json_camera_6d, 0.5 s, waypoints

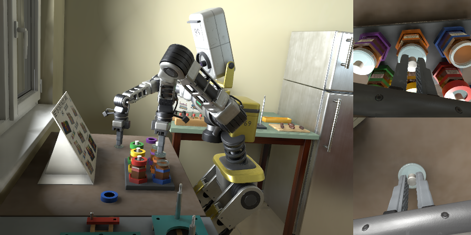R -282 122 1612, -10 97 23, 13 -22 97, 14. L -63 125 1304, -12 97 23, -13 21 -97, 14. Base. Camera 544, 10 -97 -23
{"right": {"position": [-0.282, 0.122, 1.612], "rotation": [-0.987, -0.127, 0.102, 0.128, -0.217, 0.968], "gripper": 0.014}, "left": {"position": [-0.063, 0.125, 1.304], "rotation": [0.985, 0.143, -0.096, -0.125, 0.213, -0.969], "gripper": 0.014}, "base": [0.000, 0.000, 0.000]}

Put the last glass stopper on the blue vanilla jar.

{"right": {"position": [-0.281, 0.111, 1.609], "rotation": [-0.987, -0.127, 0.102, 0.128, -0.216, 0.968], "gripper": 0.006}, "left": {"position": [-0.064, 0.113, 1.300], "rotation": [0.988, 0.138, -0.070, -0.099, 0.217, -0.971], "gripper": 0.028}, "base": [0.000, 0.000, 0.000]}
